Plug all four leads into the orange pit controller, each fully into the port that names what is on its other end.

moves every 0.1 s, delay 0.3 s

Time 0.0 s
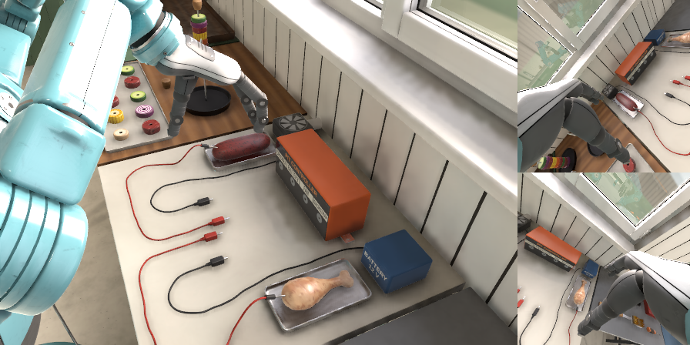C540 R484586379500600500599500517096t515488623i521606624m504606625e451562306 L433598476500600500401500483096t515512623i521394624m504394625e360597497

hold
Rm500498500
Ri498500500m500481499
Ri496500500m500456485
Ri495500500m501445462
Rm502459456
Ri498500500m502483469
Rm501496487
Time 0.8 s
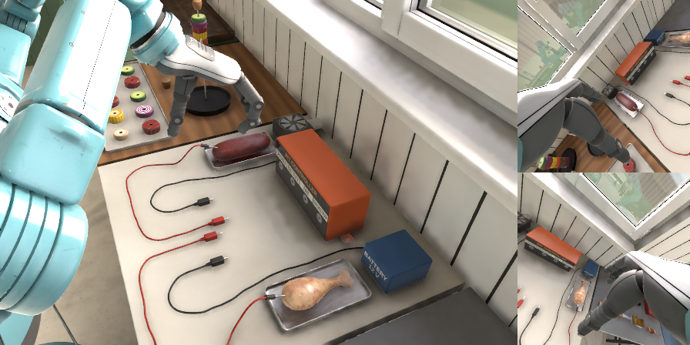C540 R484586379500600500599500517086t515488623i518605624m504572617e451562306 L433598476500600500401500483096t515512623i521394624m504394625e360597497

Rm500499494
Ri500499500m500500496
R500501500t500506501i499494501m500500497
R500502501t500511501i499489501
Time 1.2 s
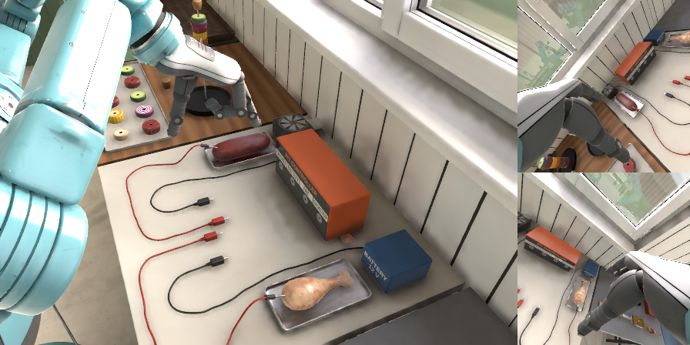C540 R484586379500600500599500517072t515488623i516605624m506544578e451562306 L433598476500600500401500483096t515512623i521394624m504394625e360597497

R500502501t500512501i500486501
Rt500513500i500487500
Rt500512500i500488500
Rt500513500i500488500
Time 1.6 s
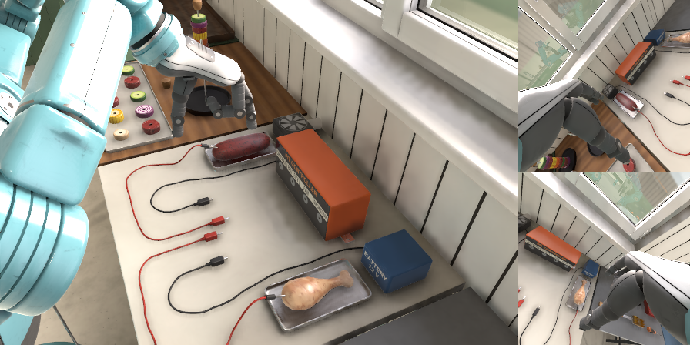C540 R484586379500600500599500517059t515496624i515596625m506544575e451562306 L433598476500600500401500483096t515512623i521394624m504394625e360597497

Rt500511500i500494500
Rt500504500i500495500 B498504505
Rt500503500 B492515518
Rt500499500 B484529534
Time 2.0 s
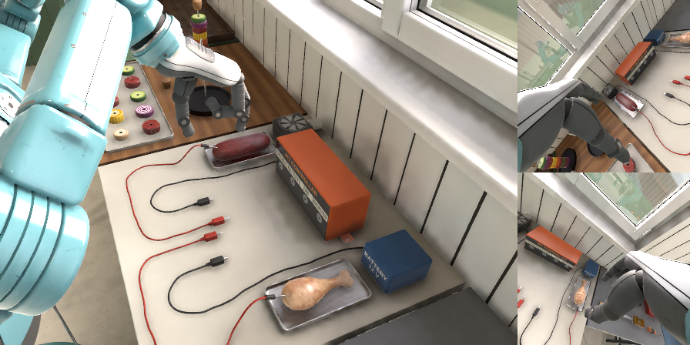C540 R484587379500600500599500517036t515511624i515580625m506544575e451562306 L433598476500600500401500483096t515512623i521394624m504394625e360597497

Rt500507499i501491499m500500498 B478540546
Rt500502500i500499500m500500499 B475545552
Rt500506500i500495500 B475544552
Rt500498500i500504500m500500501 B478538546
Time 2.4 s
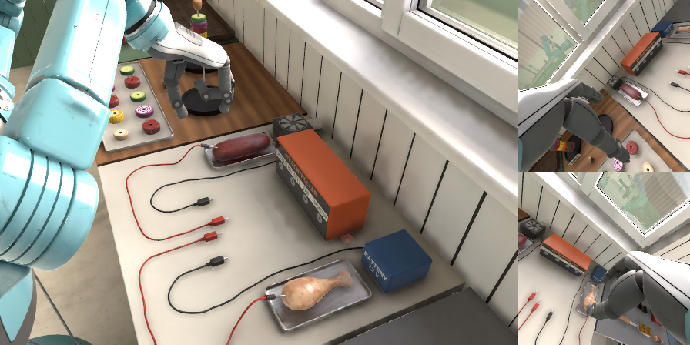C540 R476587396500600500597500524031t515515624i515577625m506544575e449562317 L418598489500600500403500476096t515512623i521394624m504394625e348597503

Rt500498500 B484528534
Ri500504500 B492514517
R503501497
hold
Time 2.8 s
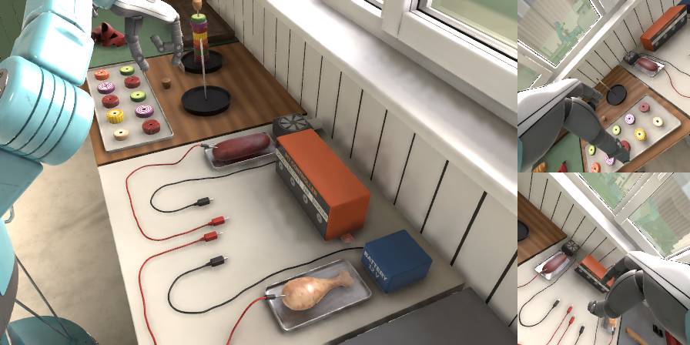C540 R454586431500600500592500539026t515518624i515574625m506544574e440562350 L383598514500600500408500461096t515512623i521394624m504394625e311597517

hold
hold
hold
hold
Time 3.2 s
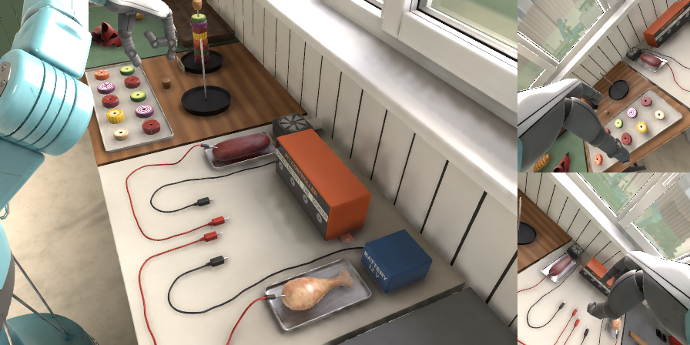C540 R453587434500600500592500540029t515517624i515577625m506544574e438562355 L380598515500600500408500460096t515512623i521394624m504394625e304597519

hold
R502502500500499500500
R506507500500497499500
R511514500499493499500
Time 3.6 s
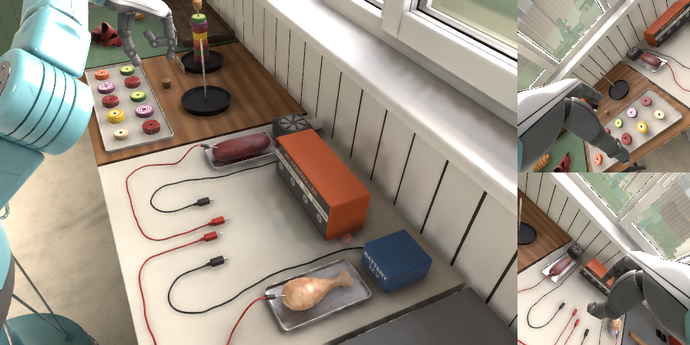C540 R452587434500600500592500540029t515517624i515577625m506544574e438562355 L380598516500600500408500460096t515512623i521394624m504394625e304597519

R516521501499490498500e516518494
R521528501498487498500e521526492
R524535500498484497500e524533489
R526541498499481495500e525538484
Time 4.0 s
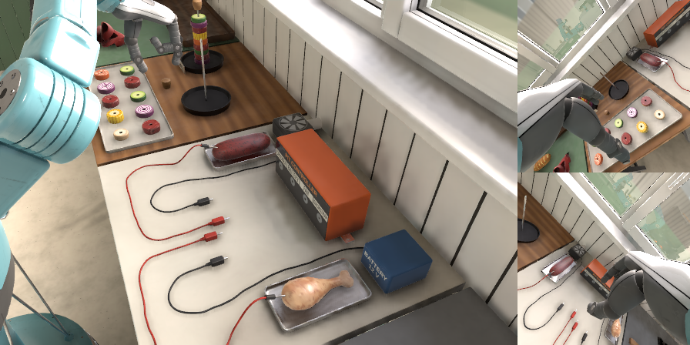C540 R456591434501600499589499547029t515516624i515577625m506544574e440565354 L380598516500600500408500460096t515512623i521394624m504394625e304597519

R526547496499479493500e525543480
R524552494498478492500e521546478
R522555492498477490500e518551475
R518557489499476488500e514555472
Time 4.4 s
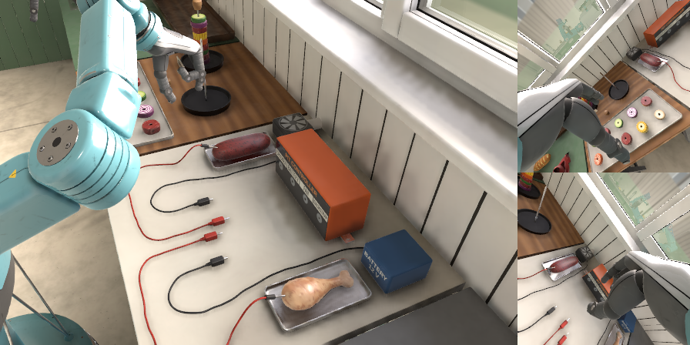C540 R466607434508600498574496567029t515516624i515577625m506544574e450578349 L380598516500600500408500460096t515512623i521394624m504394625e304597519

R514558485499476487500e508555468
R511556481498477484500e502553466
R507553478497478481500e496550464
R503550476496478480500e491546463
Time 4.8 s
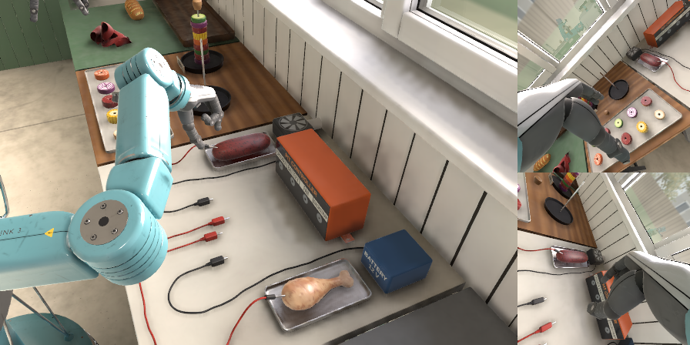C540 R475630430524597500545488588029t515516624i515577625m506544574e457599339 L380598516500600500408500460096t515512623i521394624m504394625e304597519

R498544475495479480500e487539464
R493539476495481480500e484533466
R490532478496483481500e482527468
R488526480496484483500e483521471
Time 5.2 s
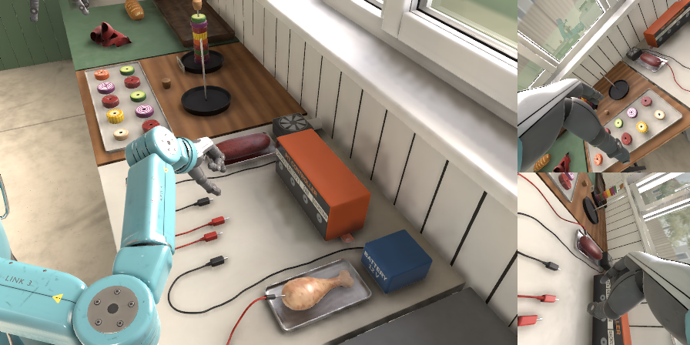C540 R479652420548587508510485598029t515516624i515577625m506544574e456621323 L380598516500600500408500460096t515512623i521394624m504394625e304597519

R487520482496486485500e484515475
R488515486496489487500e486511480
R490510489497491490500e489507485
R493507493498494493500
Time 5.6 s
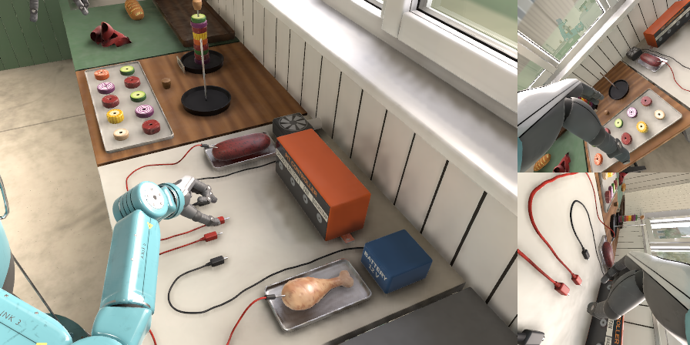C540 R475664412567572517482493598029t515516624i515577625m506544574e449633309 L380598516500600500408500460096t515512623i521394624m504394625e304597519

R496504497499497496500
hold
hold
R500500500
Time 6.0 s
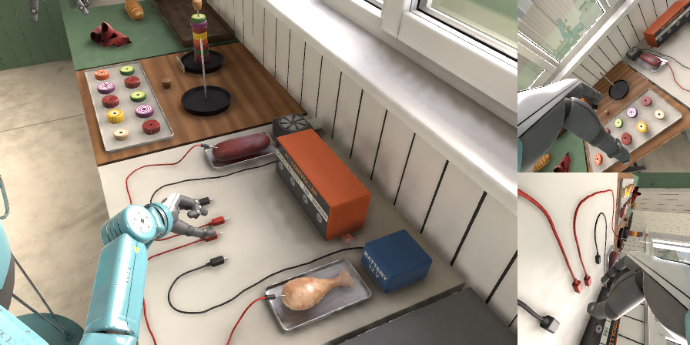C540 R471668408574563523470500595029t515516624i515577625m506544574e444636303 L380598516500600500408500460096t515512623i521394624m504394625e304597519

hold
R500502500t500505500i500497500
R500509500t500506500i500496500
R500515500500500501500i500496500
R501518500t500504500i500496500
R501517500t500503500i500496500
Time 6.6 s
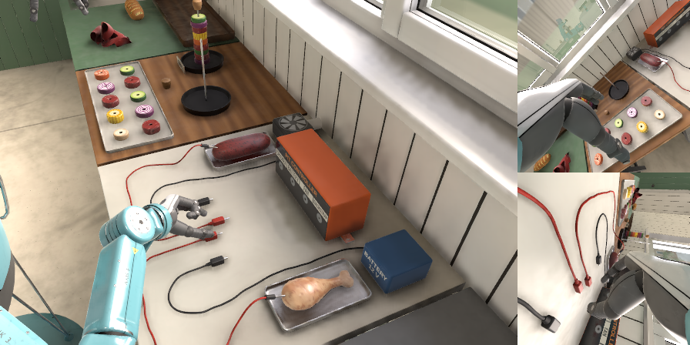C540 R471668408574563523470500595028t515517624i515576625m506544574e443637302 L380598516500600500408500460096t515512623i521394624m504394625e304597519

R500515500t500503500i500496500
R500511500t500504500i500496500
R500506500i500496500
R499503500t500504500i500496500
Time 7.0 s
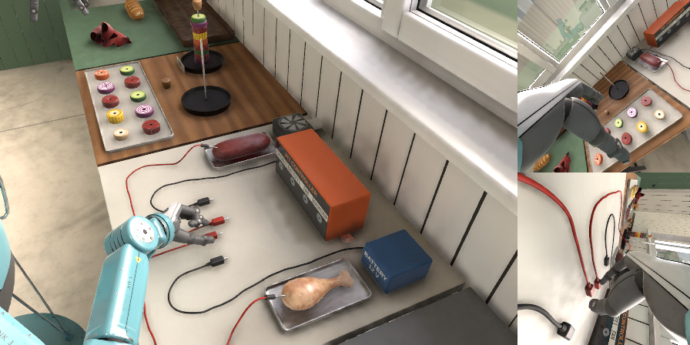C540 R471675408574563523470500595019t515523624i516571625m506544574e442640302 L380598516500600500408500460096t515512623i521394624m504394625e304597519

R500502500t500504500i500496500
Rt500504500i500496500
R500500500t500504500i500496500
Rt500504500i500496500
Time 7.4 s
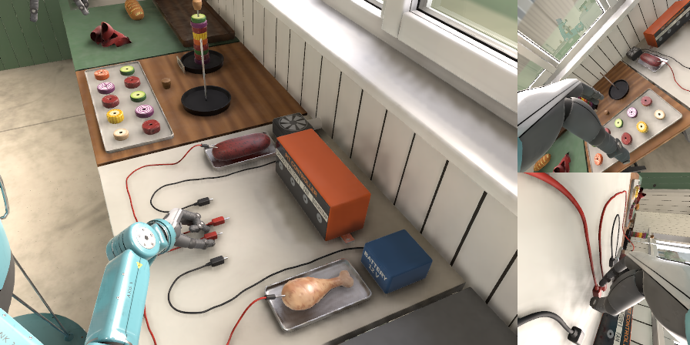C540 R471678408574563523470500595013t515527624i516567625m506544574e441641302 L380598516500600500408500460096t515512623i521394624m504394625e304597519

Rt500504500i500496500
Rt499504500i500495500
Rt499504500i500495500
Rt500503499i500496499
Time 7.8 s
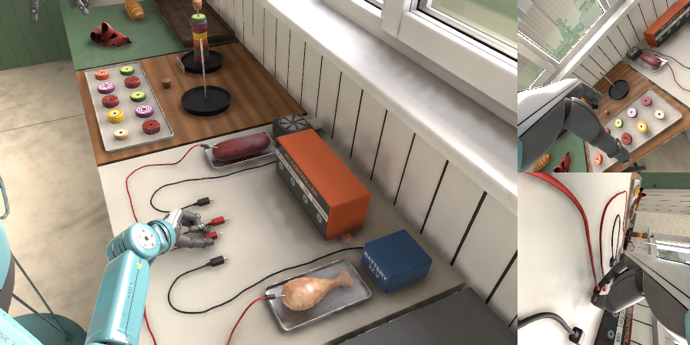C540 R471678408574563523470500595006t516532624i516562625m506544574e441641302 L380598516500600500408500460096t515512623i521394624m504394625e304597519

Rt501508497i501492497m500500497
Rt502513495i502488495
R501497501m500500497
R503490502t501513496i502488496m500500497
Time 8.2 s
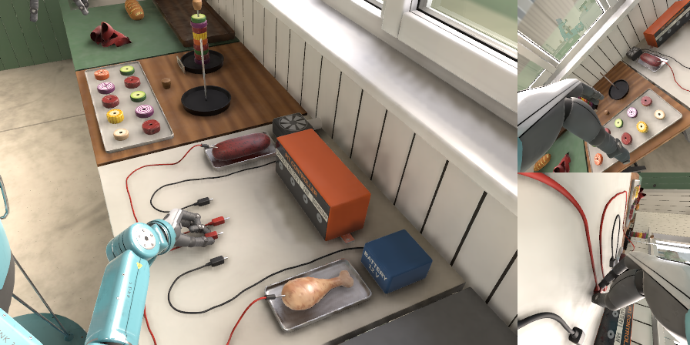C540 R471678408574563523470500595003t515534625i516560626m506544574e441641302 L380598516500600500408500460096t515512623i521394624m504394625e304597519

R507481503500499500500m500500497
R514472506m500500497
R522468510500499500500
R532472517500498500500m500500497
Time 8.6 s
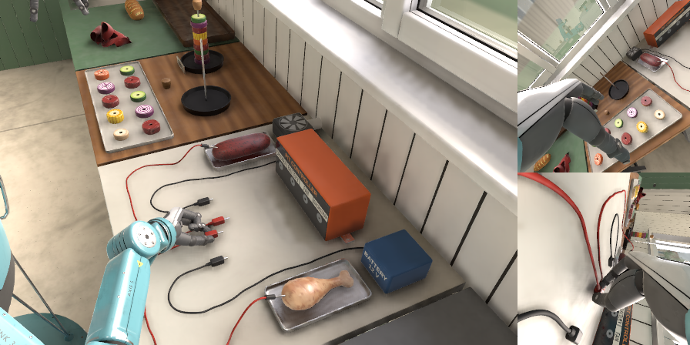C540 R472677408574563523470500595001t515535624i516559625m506544571e442641303 L380598516500600500408500460096t515512623i521394624m504394625e304597519

R540480523
R544489529500499500500
R539496535500498500500i502487495m500500497
R524499544
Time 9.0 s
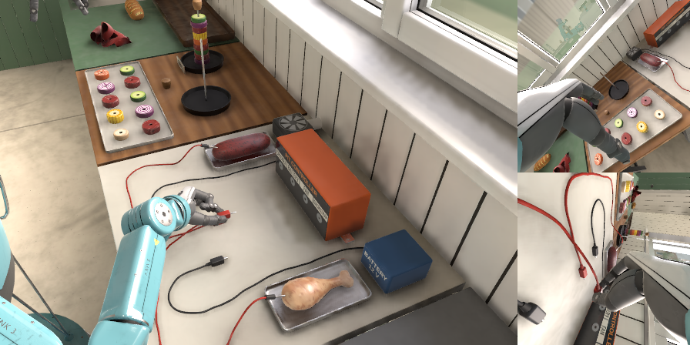C540 R481665413573563525468500595001t515535624i516559625m506544568e447634307 L380598516500600500408500460096t515512623i521394624m504394625e304597519

R508501550e510500548
R493501553500499499500m500501498
R488505548
R497515536
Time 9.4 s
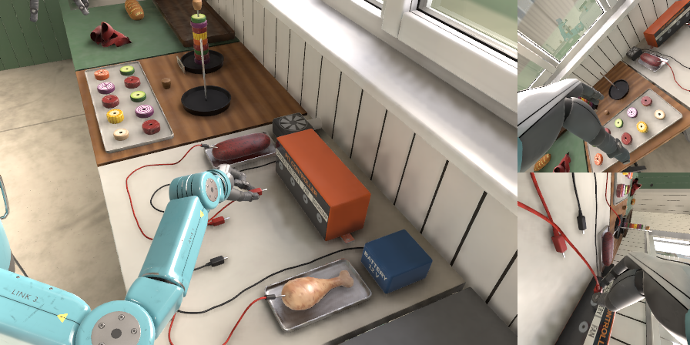C540 R497662427572564526466500594002t515535624i516559625m506544564e454631324 L380598516500600500408500460096t515512623i521394624m504394625e304597519

R509521524
R515515514
R514507508
R508502503
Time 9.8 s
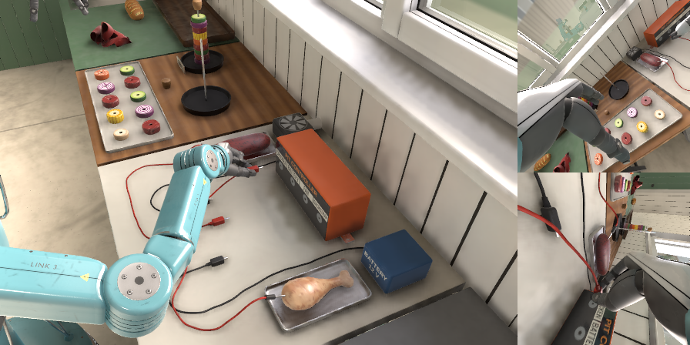C540 R495665447573563527465501594002t515535624i516559625m506545562e455633342 L380598516500600500408500460096t515512623i521394624m504394625e304597519

R503500501
hold
R500500500
R501500501t502518494i503483494m500500501
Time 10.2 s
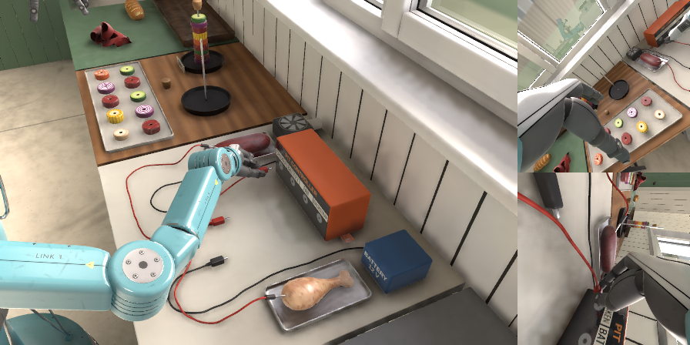C540 R500669451573563527465500594002t515535624i516559625m506545562e455634348 L380598516500600500408500460096t515512623i521394624m504394625e304597519

R505500502500499501500t504527488i505474487
R509500503t504530486i506470485
R510500504
R509500504
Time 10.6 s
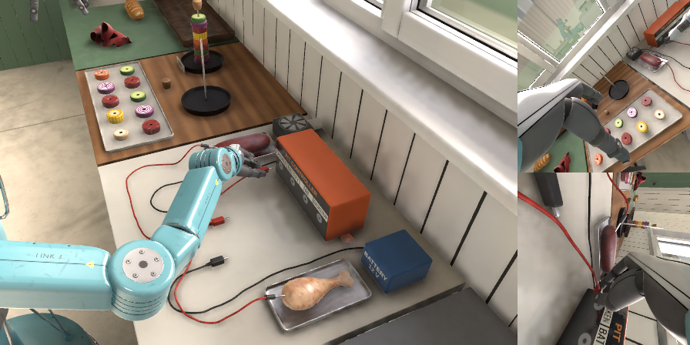C540 R500669451573563527465500594002t515535624i516559625m506545563e455634348 L380598516500600500408500460096t515512623i521394624m504394625e304597519

R507500503
R506500502
R506500503
R505500503
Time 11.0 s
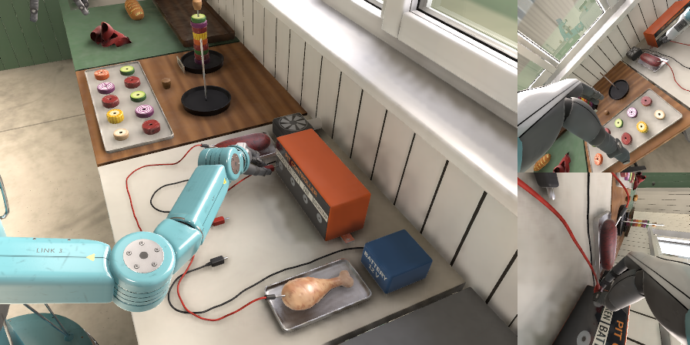C540 R504669453572564528464500593001t516536624i516559625m506545563e455632351 L380598516500600500408500460096t515512623i521394624m504394625e304597519

R506500501
R508500500
R509501499
R509501498
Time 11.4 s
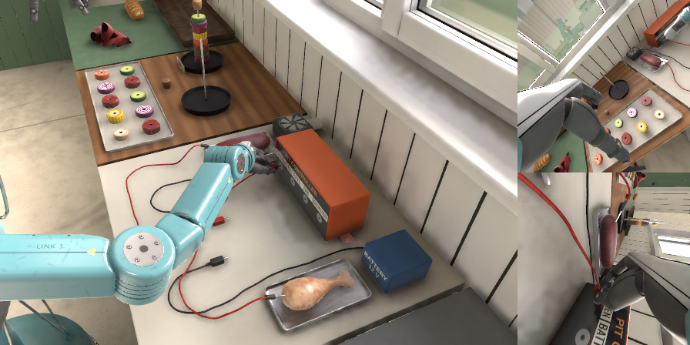C540 R506669454572564528464500593000t516536624i516559625m506545563e455632353 L379598516500600500408500460096t515512623i521394624m504394625e304597519

R510501498
R511501498
R510501498
R510501498
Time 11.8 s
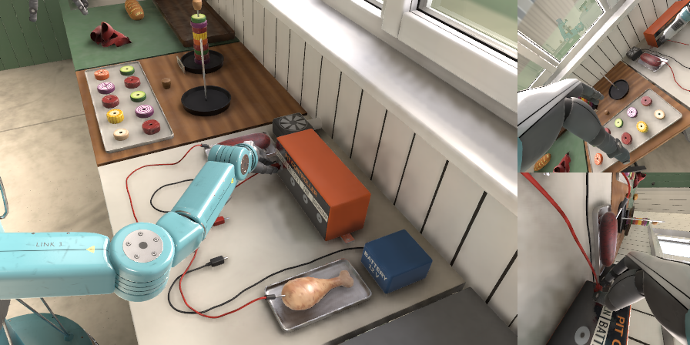C540 R508669454571564528463500593000t516537624i516559625m506545563e455631354 L379598516500600500408500460096t515512623i521394624m504394625e304597519

R511501497
R511501497
hold
hold
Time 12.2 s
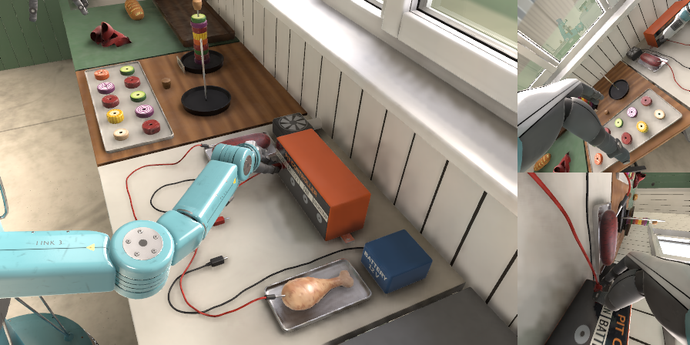C540 R509669455571564529463500593000t517537623i516559625m506545563e455631355 L379598516500600500408500460096t515512623i521394624m504394625e304597519

R507501498t501519492i503479491
R503501499t500505499i501495499
R501500500t500499500i501501500
R500500500t500499500
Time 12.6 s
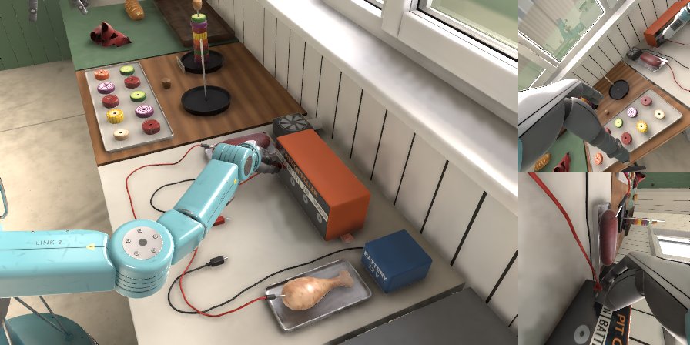C540 R509669455571564529463500593000t517537623i516559625m506545563e455631356 L379598516500600500408500460096t515512623i521394624m504394625e304597519

Rt500499500i500501500
R499500500t500498500i500502500
R495496498t499492500i499507500m500500502
R490490495t499485500i499512500m500497504
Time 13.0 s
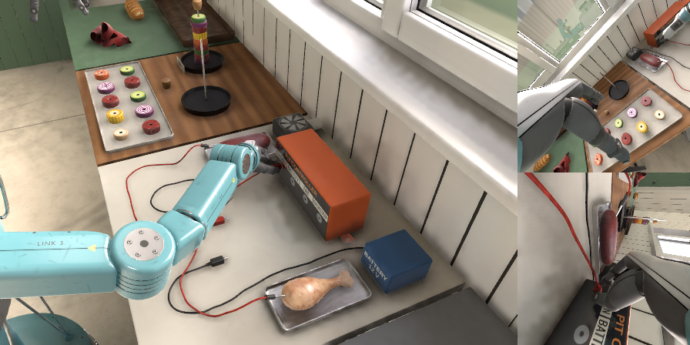C540 R509669455572564528464500593004t517535624i516561626m506545563e455631355 L380598516500600500408500460096t515512623i521394624m504394625e304597519

R483484489500501500500t499484500i499514499m500499504
R478482483i499509499m500499507e505495473
R474486472500502500500i500504500m500500506e504498463
R472491462m500500505e500502455
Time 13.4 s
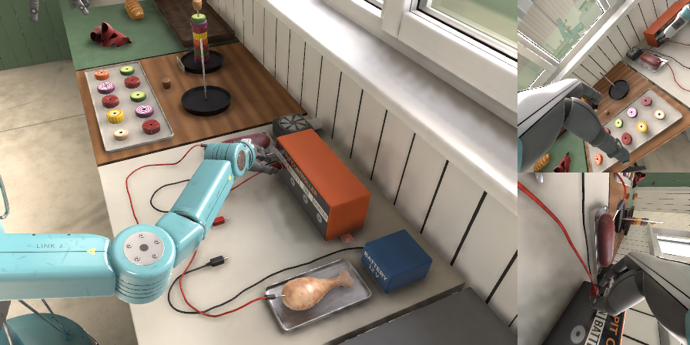C540 R506666453572564527464500593018t516524624i516571626m507543566e455631353 L380598516500600500408500460096t515512623i521394624m504394625e304597519

R472499456500502499500m500500503e496506451
R474507454
R474516458500501500500
R475520465500501500500
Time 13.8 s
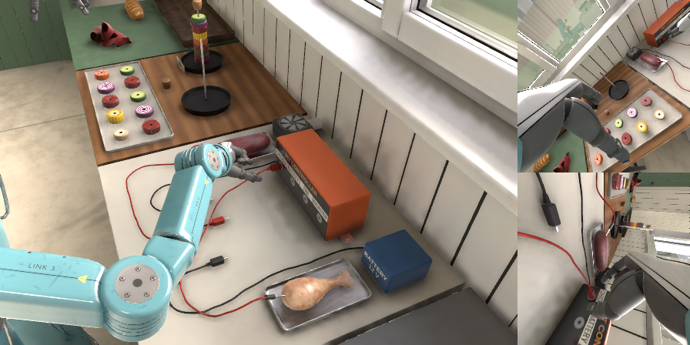C540 R495660440573563526467500594029t516516624i515577625m506543573e456630338 L380598516500600500408500460096t515512623i521394624m504394625e304597519

R477521476500501500500
R482520486500501500500
R490513494
hold
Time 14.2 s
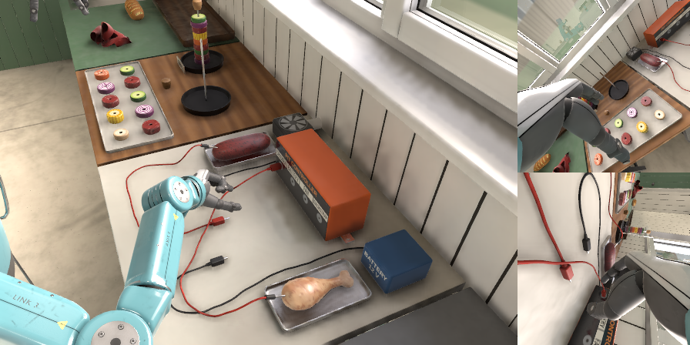C540 R483667424574562525468500595029t516516624i515577625m506543574e452635319 L380598516500600500408500460096t515512623i521394624m504394625e304597519

hold
hold
hold
R500508500t500502501i500497500
R499515500500501501500t500505501i500495500
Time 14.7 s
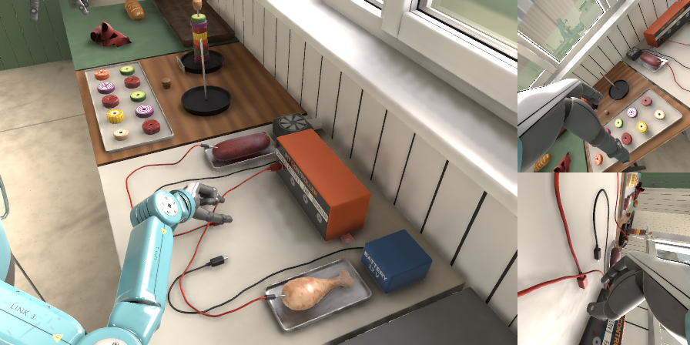C540 R480671421574562524469500595029t516516624i515577625m506543574e449639316 L380598516500600500408500460096t515512623i521394624m504394625e304597519

R497517499i500495500
R494513497t500505500i500495500
R491508496t500505500i500495500
R489503495t499505500i499495500
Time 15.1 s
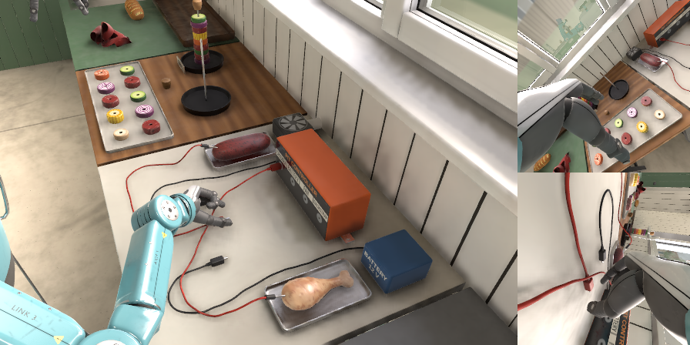C540 R479675421574563524470500595024t516519625i515573625m506543574e448640316 L380598516500600500408500460096t515512623i521394624m504394625e304597519

R491501496t499505500i499495500
R494501497t499506500i500494500
Rt500506500i501494500
R499500500t500506500i501494500
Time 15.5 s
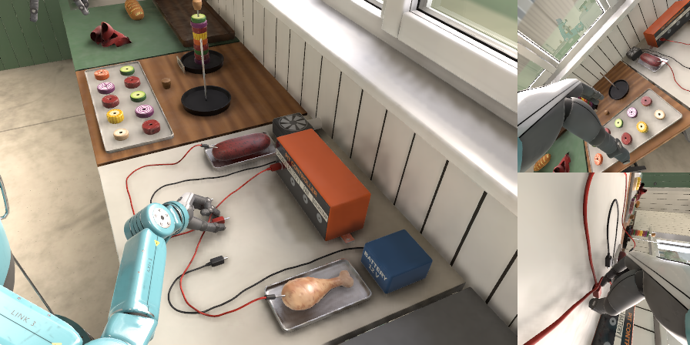C540 R476678419574563523470500595016t515525625i515568626m507543574e447643314 L380598516500600500408500460096t515512623i521394624m504394625e304597519

Rt500506500i501494500
Rt500506500i501494500
Rt500504500i501494500
Rt501507498i501493498
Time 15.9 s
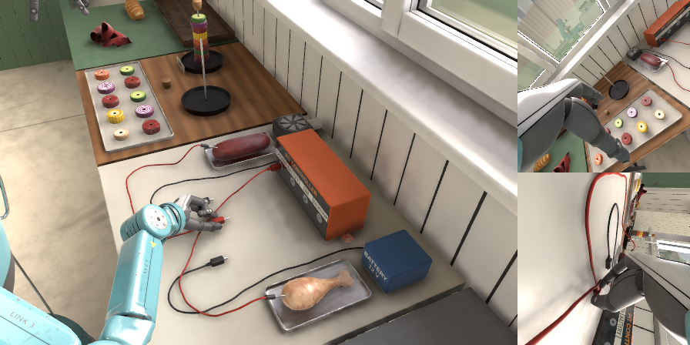C540 R475678419574563523470500595006t515532625i516561626m507543574e446644314 L380598516500600500408500460096t515512623i521394624m504394625e304597519

Rt501513496i502487496m500500497
Rt501518494i502483494
Rm500500497
Rm500500497
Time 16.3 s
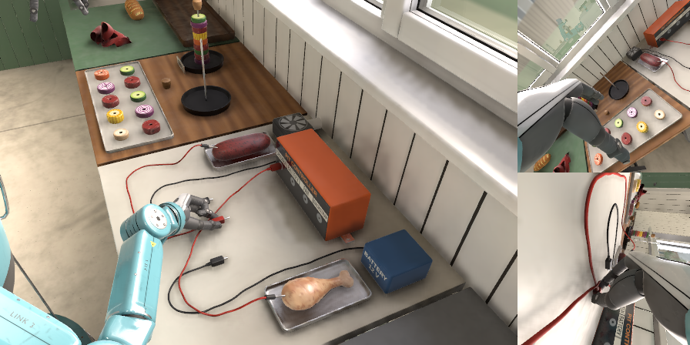C540 R474678419574563524470500595002t515534625i516559626m507543574e446644314 L380598516500600500408500460096t515512623i521394624m504394625e304597519

R500499500m500500497
R502492501m500500497
R506484502499499500500
R511476504m500500497
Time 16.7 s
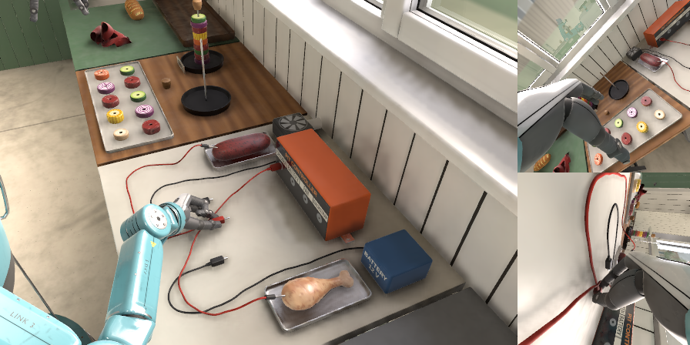C540 R475678419574563524470500595001t514535625i516558626m507543570e446644314 L380598516500600500408500460096t515512623i521394624m504394625e304597519

R516471506500499500500
R526470509
R536475510500498500500m500500497
R544485506
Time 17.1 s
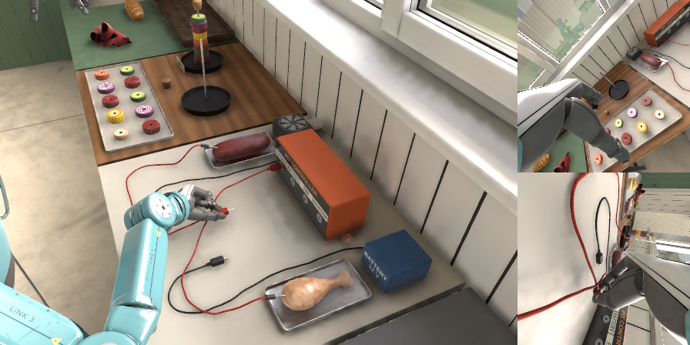C540 R478671420574563524469501595001t514535625i516558626m507544567e448640315 L380598516500600500408500460096t515512623i521394624m504394625e304597519

R548494498500498500500
R543499482m500501499e501482492
R535500467500499500500
R529502459500499500500
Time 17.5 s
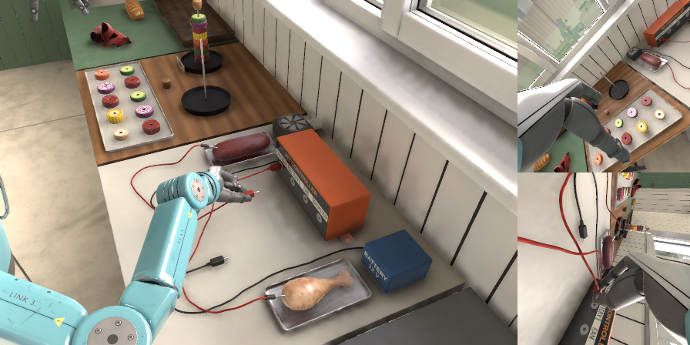C540 R494662423573563525467501594001t514535625i516558626m507544564e453631319 L380598516500600500408500460096t515512623i521394624m504394625e304597519

R526506460
R524513475
R521520492
R518516504
